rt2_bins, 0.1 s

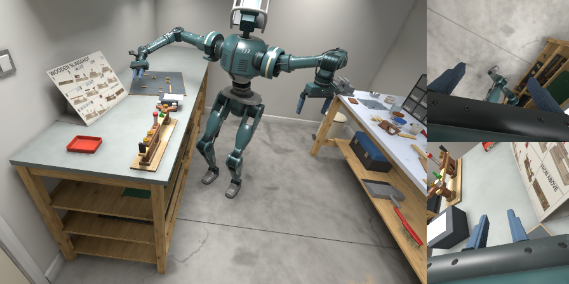R 433 -512 126, 69 48 -53, 40 -88 -27, 34. L 353 535 268, -1 0 -100, 71 -71 -1, 110. Base. Camera 1344 650 690, -70 -41 -58, -57 82 10

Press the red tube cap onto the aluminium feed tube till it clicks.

0 128 116 127 138 119 122 177 128 128 128 128 128 128 0 128 128 128
